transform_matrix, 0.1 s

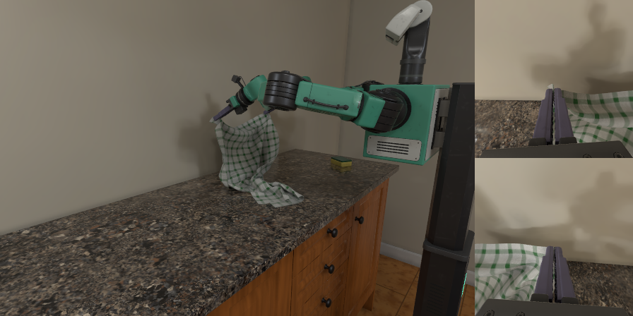R 682 -151 279, 85 0 -53, 0 -100 0, 2. L 681 181 278, 84 9 -53, 10 -99 0, 2. Camera -171 1014 405, 65 -72 -24, -75 -67 0
right matrix: 0.530 -0.001 0.848 0.682 -0.002 -1.000 0.000 -0.151 0.848 -0.002 -0.530 0.279; gripper: 0.002
left matrix: 0.528 0.103 0.843 0.681 0.054 -0.995 0.088 0.181 0.848 -0.001 -0.531 0.278; gripper: 0.002

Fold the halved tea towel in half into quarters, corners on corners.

right matrix: 0.455 0.000 0.890 0.683 0.003 -1.000 -0.002 -0.153 0.890 0.003 -0.455 0.333
left matrix: 0.454 0.103 0.885 0.682 0.047 -0.995 0.092 0.184 0.890 0.000 -0.456 0.332; gripper: 0.003
